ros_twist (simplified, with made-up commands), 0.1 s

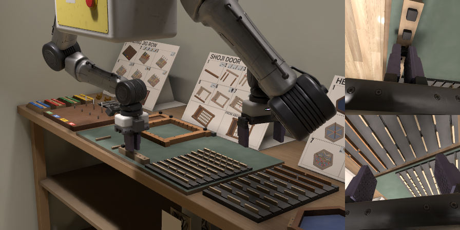R 304 -220 153, 0 0 -100, -96 26 0, 94. L 162 189 51, 0 0 -100, 100 0 0, 10. Base. Camera -652 -1125 581, 57 78 -27, 80 -59 -1

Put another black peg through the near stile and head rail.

right_twist: {linear: {x: 0.000, y: 0.000, z: 0.000}, angular: {x: 0.00, y: 0.00, z: 0.00}}
right_gripper: {position: 0.094}
left_twist: {linear: {x: 0.016, y: 0.006, z: 0.082}, angular: {x: 0.00, y: 0.00, z: 0.00}}
left_gripper: {position: 0.000}
cmd_vel: {linear: {x: 0.000, y: 0.000}, angular: {z: 0.00}}
